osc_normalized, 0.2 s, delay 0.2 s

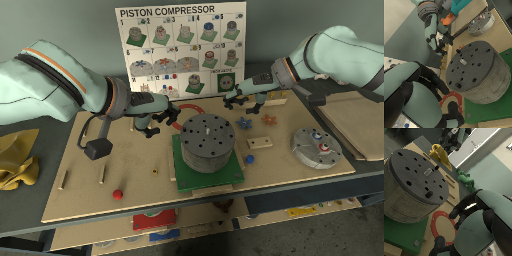R 520 -127 135, 1 18 -98, 13 98 18, 19, tips 14 18 92, 13 63 92, 5 36 63. L 439 54 169, 8 -10 -99, -58 81 -13, 7, tips 15 -26 90, 14 -55 92, 5 -36 62. Base. Head -1 37. Camera 207 -2 459, 63 -1 -78, -2 -100 0

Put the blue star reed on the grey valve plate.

[0.139, -0.123, -0.206, -0.089, 0.023, -0.206, 0.48, 0.000, 0.000, 0.000, 0.000, 0.000, 0.000, 0.000, 0.000, 0.000, -0.018, 0.115, 0.057, 0.050, 0.038, -0.092, 0.75, 0.000, 0.000, 0.000, 0.000, 0.000, 0.000, 0.000, 0.000, 0.000, 0.000, 0.000, 0.000, 0.000, 0.000]
